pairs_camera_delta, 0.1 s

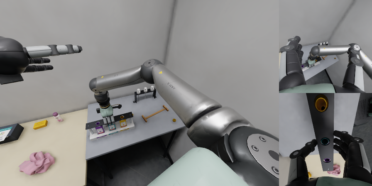R -207 187 730, 1 75 66, 31 62 -72, 43, tips 0 -31 145, 23 29 146, 0 29 147, -23 29 147. L -241 -111 309, 35 -34 88, 92 -8 -39, 126, tips 0 76 145, 23 -74 147, 0 -74 147, -23 -74 147. Base. Camera 1614, 0 -75 -66

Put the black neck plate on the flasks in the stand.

R: position x=+0 y=+1 z=+1 rotation rx=+0.1 ry=-0.1 rz=+0.0 grip=-15 thumb thumb_x=+0 thumb_y=+17 thumb_z=-4 index index_x=+0 index_y=-10 index_z=-2 middle middle_x=+0 middle_y=-10 middle_z=-2 ring ring_x=+0 ring_y=-10 ring_z=-2 | L: position x=+0 y=+0 z=+0 rotation rx=+0.0 ry=+0.0 rz=+0.1 | base forward=+0 left=+0 turn_left=+0.0
